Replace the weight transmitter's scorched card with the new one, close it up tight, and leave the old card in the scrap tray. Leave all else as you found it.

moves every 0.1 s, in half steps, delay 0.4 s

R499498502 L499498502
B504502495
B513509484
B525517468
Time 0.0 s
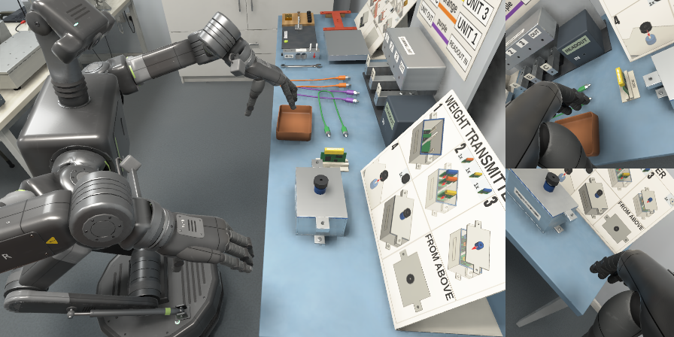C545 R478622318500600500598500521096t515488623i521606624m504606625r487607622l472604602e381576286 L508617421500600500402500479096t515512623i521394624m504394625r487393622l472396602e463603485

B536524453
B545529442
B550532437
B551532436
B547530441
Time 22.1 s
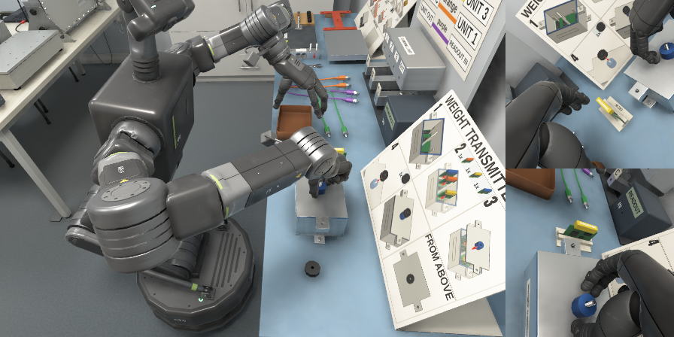C545 R535643375500600500560500580035t516522625i524571625m507571625r490541566l478539560e461581309 L526621424500600500408500538096t515512623i521394624m504394625r487393622l472396602e517595508

Rt500503499i500498499m500498499
Rt501511497i499496498m499495497r500500498l501500498
Rt502520494i498493497m499493496r500500497
Rt502522493i498491497m499491496l501501497
Rr500500497
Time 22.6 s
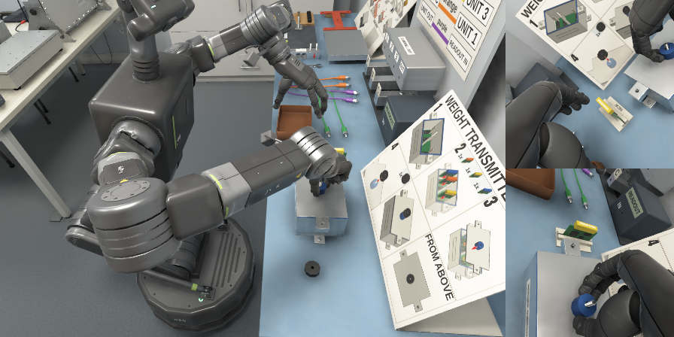C545 R535642375500600500560500580023t515526625i524564626m507564626r490541566l478539560e461580309 L526621424500600500408500538096t515512623i521394624m504394625r487393622l472396602e517595508

R499494504i499490497r500500497l501500497
Rr500500497l500500498
R499490504r500500497l500500498
R498478503i498490497r500501497l500500498
R498454503
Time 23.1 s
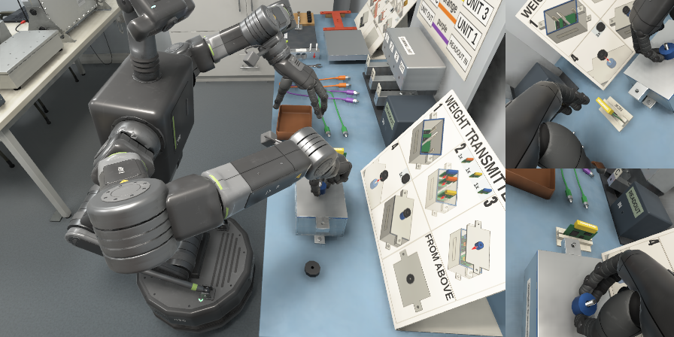C545 R535643375500600500560500580020t514528624i524564625m505563625r490541562l479540556e461581309 L526621423500600500408500538096t515512623i521394624m504394625r487393622l472396602e517595508

R497426500r500501497l500501498
R499400494
R501402474498502499500
R506436436498508499500t502519494r500501499l500501499
R510478402500514500500
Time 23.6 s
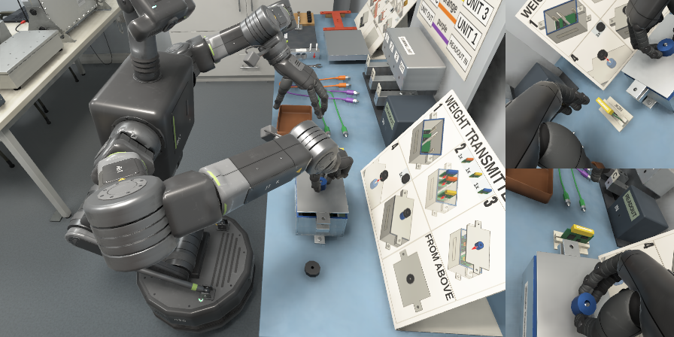C545 R535637375500600500560500580020t515529624i524564625m505562625r490541558l479540553e460579309 L526621423500600501408500538096t515512623i521394624m504394625r487393622l472396602e517595508

R512502386500516500500
R512510386500516500500
R512514386499516502500
R509514389499516502500
R509514389498516499500
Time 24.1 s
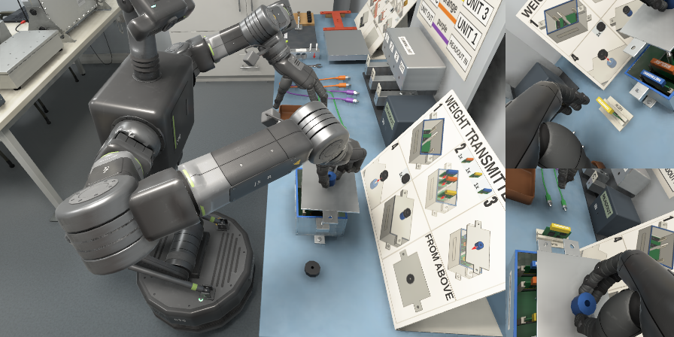C545 R537623361501600500565499576019t515529624i524564625m505562625r490542556l478541551e454578307 L526621424500600500408500538096t515512623i521394624m504394625r487393622l472396602e517595508

R511512388498516499500
R510512392500516500500
R510510406500514500500i498488496m501493497r499501500
R507506431498510499500
R504500456498506499500
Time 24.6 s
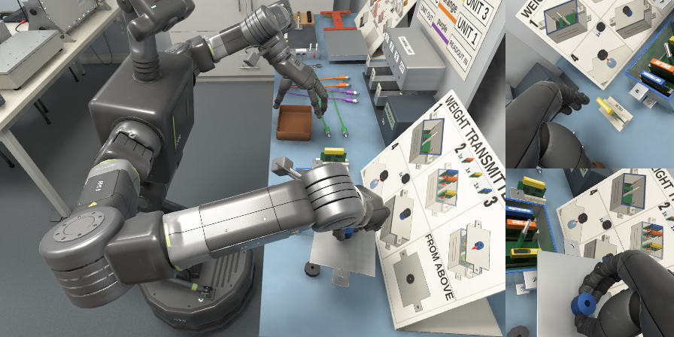C545 R540628331501600500575499567019t515529624i524564625m505562625r490542556l478541551e448586301 L526621424500600500408500538096t515512623i521394624m504394625r487393622l472396602e517595508

R501498481
R498496496
hold
R498492503
hold
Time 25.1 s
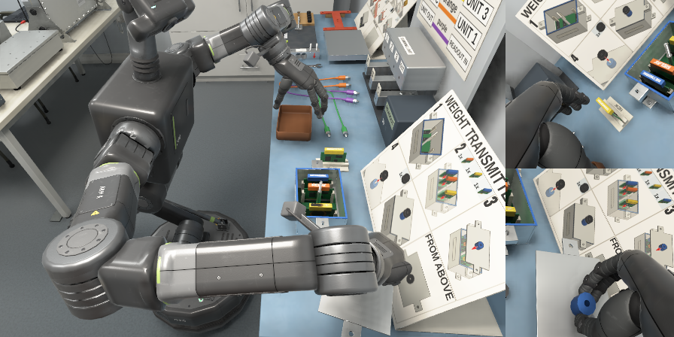C545 R542631312501600500580499560019t514529624i524564625m506562625r489543556l478541551e447590300 L526621423500600500408500538096t515512623i521394624m504394625r487393622l472396602e517595508

Li499500500m500504500
Li498500500m500524497r500516501l500505502
Li496500500m501550480r500543492l502529507
Li495500500m502554456r502561465l506557491
Lm502533457r503546448l507557463
Lm501511475l504531455
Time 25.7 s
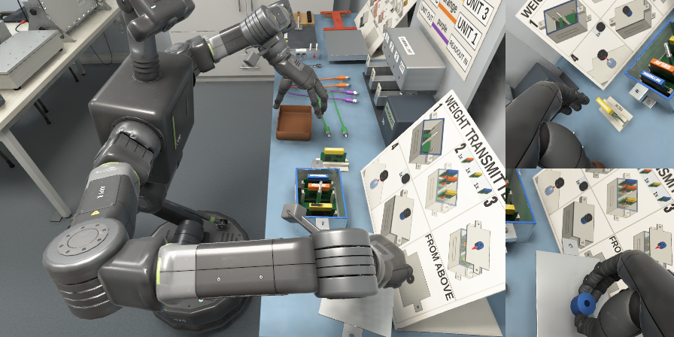C545 R542631312501600500580499560019t514529624i524564625m506562625r489543556l478541551e447590300 L526621423500600500408500538096t515512623i521394624m504397625r487394622l472396602e517595508

Ll500507469
Lm500501495l500500490
L499498502t500499501i500502501r500500496l501500495
L501502481498498499500t500493501i500507501l501499497
L505508452498492499500t500488502i500512501
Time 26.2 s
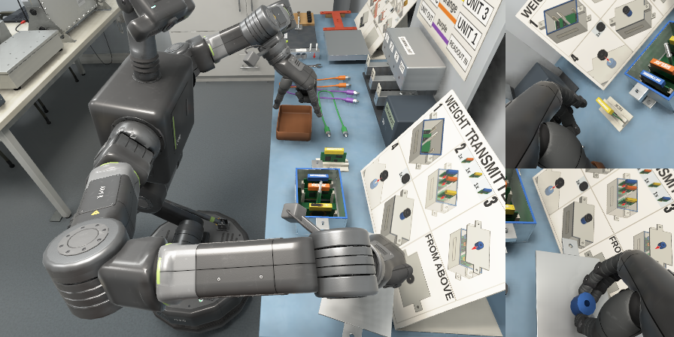C545 R542631312501600500580499560019t514529624i524564625m506562625r489543556l478541551e447590300 L526621424500600500408500538071t515512623i515396624m506456579r490460571l478462567e517595508

L510514419500488500500t500486501i500512500
L513518399500484500500i500504500
L513520387500482500500i500503500e502474386
Rt503519494i497488496 L513520384498482499500t500501499i500502500e490464383
L514518386498482499500t500489501i501519499m500500498r500499498l500500499e483476378
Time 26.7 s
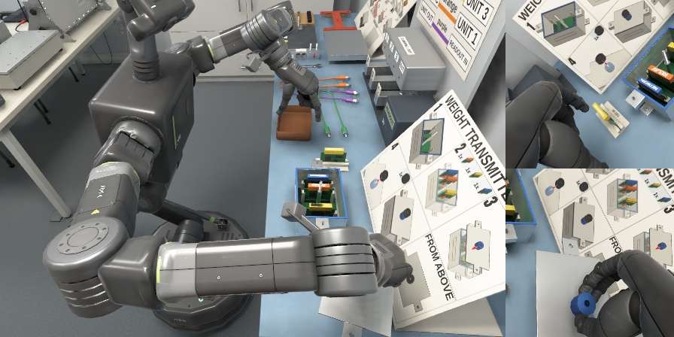C545 R542631312501600500580499560019t514529624i524564625m506562625r489543556l478541551e447590300 L527623417500600500406500535057t515504625i515407626m506457574r490460567l479461559e518595503

L514520386498482499500t500499500i500501500m500500501r500500499l500500501e474480377
L515518388498482499500t500500499m500500501l500500501e457466380
L513516394497482498500i499491500r500500501e453474386
L511512415497484498500e459494402
L507510439497490498500
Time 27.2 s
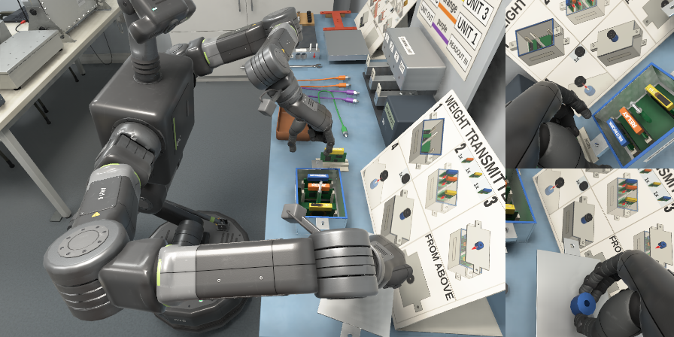C545 R542631312501600500580499560020t515529624i524564625m506562625r489543556l478541551e447590300 L531628388499600501402499521038t515492625i516421625m506457573r490460566l479461559e518590475

L505504469498494499500
L501500488498498499500
hold
L498496503
hold
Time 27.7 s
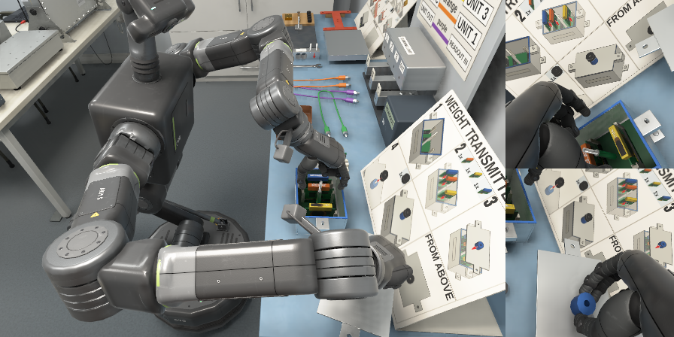C545 R542631312501600500580499560020t515529624i524564625m506562625r489543556l478541551e447590300 L534632366500600500400500509045t515495624i515412626m506457575r490460566l479461560e509586450

hold
L497522500t500497500i500501500
L496546499t500494500i500503500l500500499
L496556499t500485500i501513500m500500498r500500498l500500498
L497548500t500498500i500501500m500500499r499500500l500500499
L498544503t500504500m500500501
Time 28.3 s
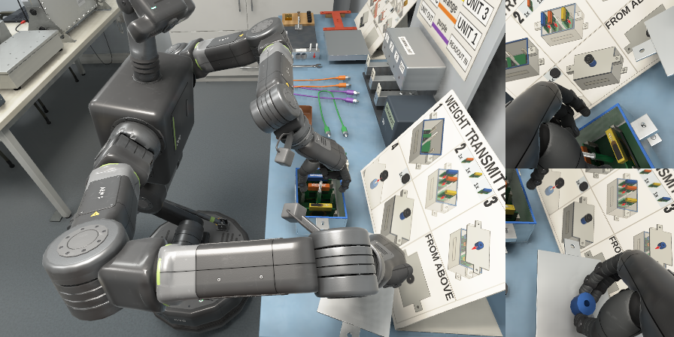C545 R542631312501600500580499560020t515529624i524564625m506562625r489543556l478541551e447590300 L534632365500600500400500508045t515495624i515412626m506457575r490460566l479461560e508587448

L498538503m500500501r500500501l500500501e509538494
L498522503e508536496
Le502516494
hold
Ll501500500
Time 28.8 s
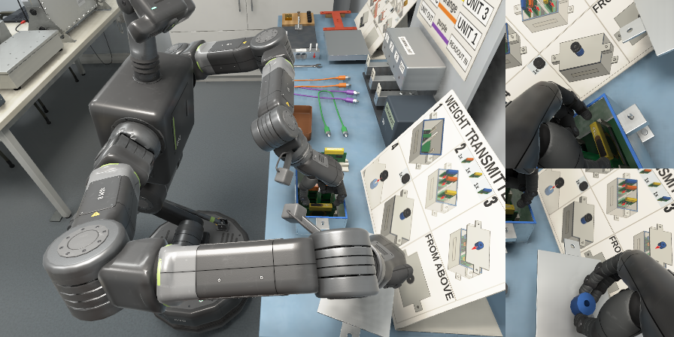C545 R542631312501600500580499560020t515529624i524564625m506562625r489543556l478541551e447590300 L534644365500600500400500508037t515488624i515416626m506457574r490460566l478461559e510593447

Rt502519494m500494498
Lt500494500i500504500
hold
Li500504500
Lt500496500i500505500
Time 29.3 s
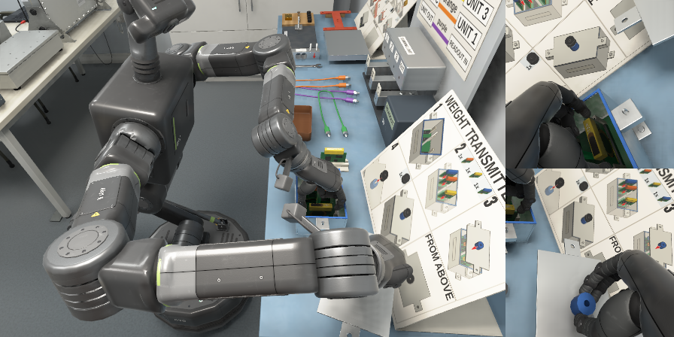C545 R542631312501600500580499560020t515529624i524564625m506562625r489543556l478541551e447590300 L534648365500600500400500508041t515492624i515415626m506457574r490460566l479461559e511597447

Li500505500
Lt500497500i500500499
Lt501495499i501507499
Lt501481497i502520497m500500497r500500497l500500498
Lt502470493i503531493
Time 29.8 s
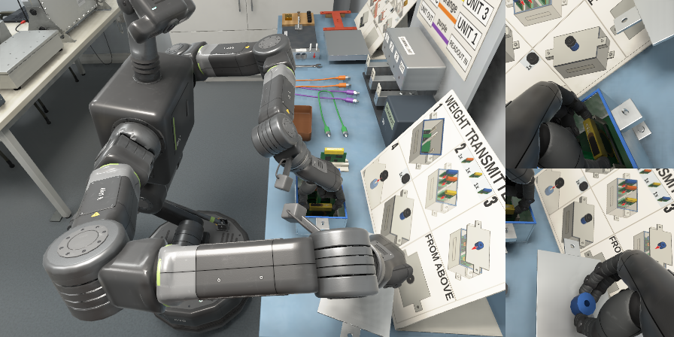C545 R542631312501600500580499560020t515529624i524564625m506563625r489543556l478541551e447590300 L534648365500600500400500508032t515485624i515420626m506457574r490460566l479461559e511597447

L498494503t503467491i504533491m500500497r500500497l500500497
L498490503t503465490i504534490m500500497r500500497
L499486502i504534490m500500497r500500497l501499498
L499482502m500500497r500500497l501499498
Rt501518495i498487496 L498480503m500500497r500500497l500499498
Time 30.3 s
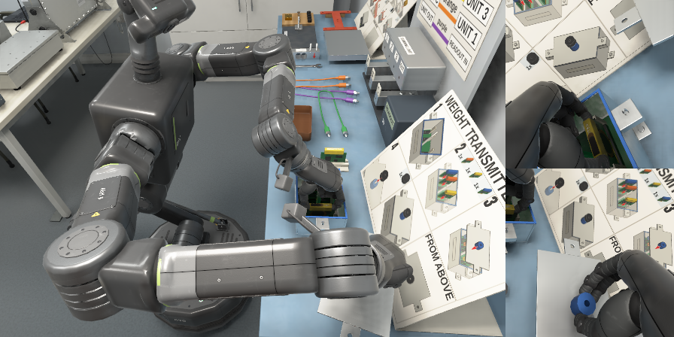C545 R542631312501600500580499560020t515529624i524564625m506563625r489543556l478541551e447590300 L534648365500600500400500508029t515483624i515422625m506457572r490460564l479461558e511597447

L498466503
L498450503m500500497r500499497l500500498
L498428503
L498406503m500499497l500499498e480454493
Re504502501 L499392509e473432500
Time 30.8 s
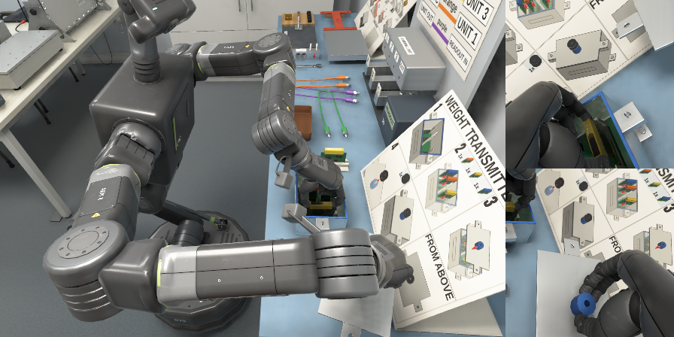C545 R542631312501600500580499560020t515529624i524564625m506563625r489543556l478541551e447590300 L534645365500600500400500508029t515483624i514423625m506456567r490460559l479459554e511596447

L496388519r499499499l500499499e470426508
L497418547e485434536
L495460580500502500500e510452573
L496500607t502465489r500498499e530476604
L495518619500502500500e535496610
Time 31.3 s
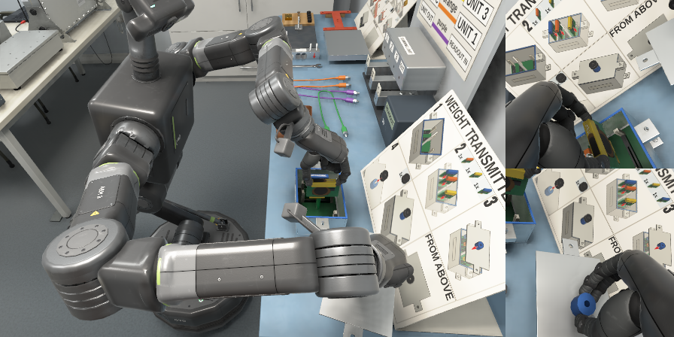C545 R542631312501600500580499560020t514529624i524564625m506563625r489543556l478541551e447589300 L534624365500600500400500508029t515483624i514423625m506455563r490459557l478458552e507585447

L494522616500502500500e530506607
L494526613502502501500e523510607
L492524612502502501500e517514605
Rt503519495 L491526614502502501500e508514606
L493524615e502518612
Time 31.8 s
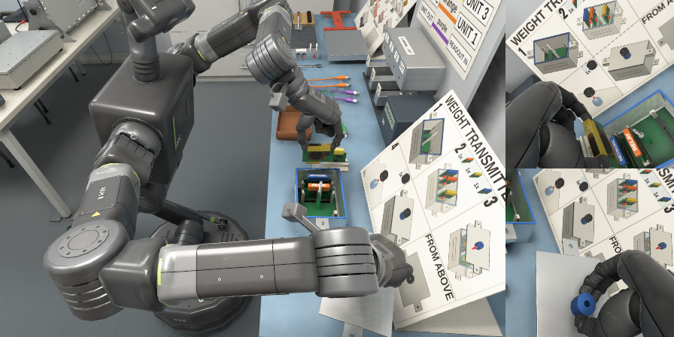C545 R542631312501600500580499560020t514529624i524564625m506563625r489543556l478541551e447590300 L533619387501600499400501509029t515483624i514423625m506455563r490457556l478458551e510575467

L494526613502502501500e496522607
L495524611e489526610
L494524613502502501500e481530611
L494524613e477542613
L494524613500502500500
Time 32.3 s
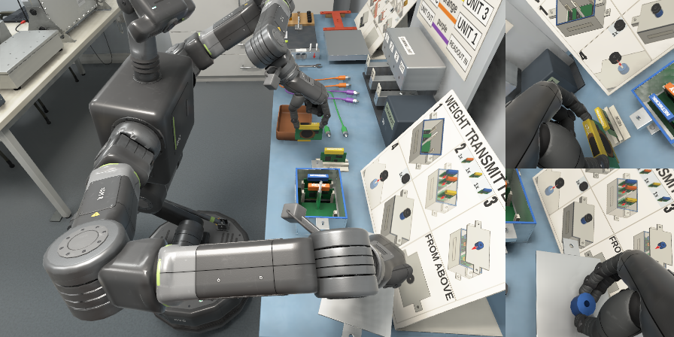C545 R542631312501600500580499560020t514529625i524564625m506563625r489543556l478541551e447590300 L532626415501600499401501511029t515483624i514423625m506455563r490457556l478458551e514578495

L494524613500502500500
L494524613
L493522610502502501500
L494522606
L494518591500502500500
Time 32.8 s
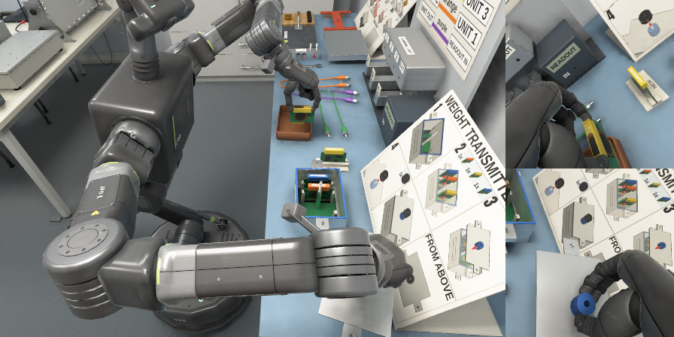C545 R542631312501600500580499560020t514529625i524564625m506563625r489543556l478541551e447590300 L531632443501600499401501513029t515483624i514423625m506455563r490457556l478458551e508587523

L496514568
L497508542
hold
L498500506
hold
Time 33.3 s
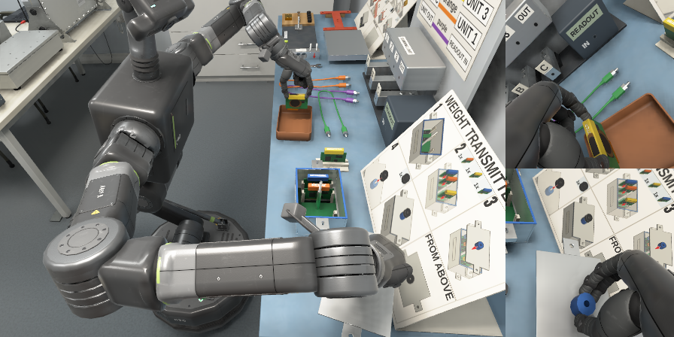C545 R542631312501600500580499560020t514529625i524564625m506563625r489543556l478541551e447590300 L530638468500600499401500514029t515483624i514423625m506455563r490457556l478458551e491599548

hold
L499512502t501469492i505531492
L500528500500500503500t500475494i504525494
L500540500499500504500t500480496i503521496e503508500
L501540498t501483497i502518497
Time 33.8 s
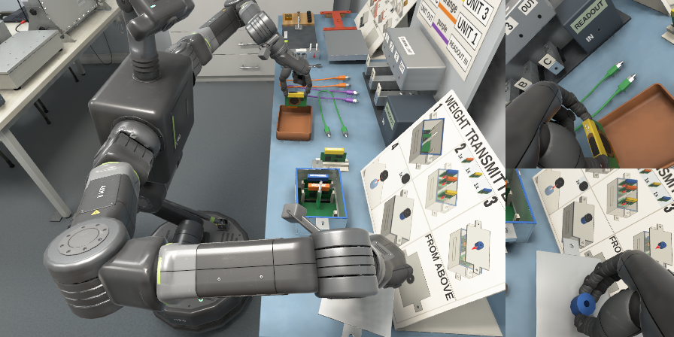C545 R542631312501600500580499560020t514529625i524564625m506563625r489543556l478541551e447590300 L530639471500600500401500514029t515483624i514423625m506455563r490457556l478458551e486602552

L502534501499500502500t501485498i501515498
L500528500499500502500t502486498i501513498
L498516496499500502500t502487498i500512498
L495506487t502488499i500511499
L494506481t502489499
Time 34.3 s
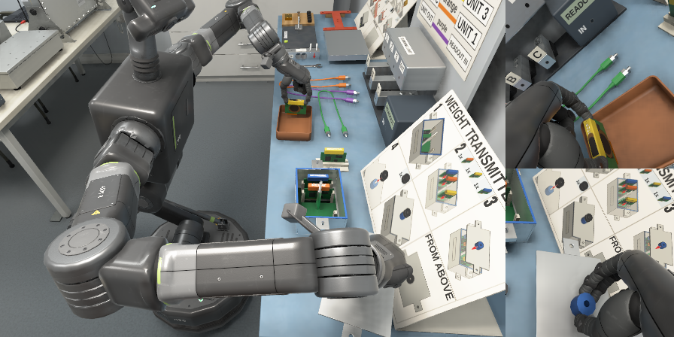C545 R542631312501600500580499560020t514529625i524564625m506563625r489543556l478541551e447590300 L530647471498600500401498514030t513484624i516423625m506455563r490457556l478458551e487604552

L494508477i501510499
L494512474
Rt504519494 L494516474t502489499
L494520477i501509499
L493524478t501490499
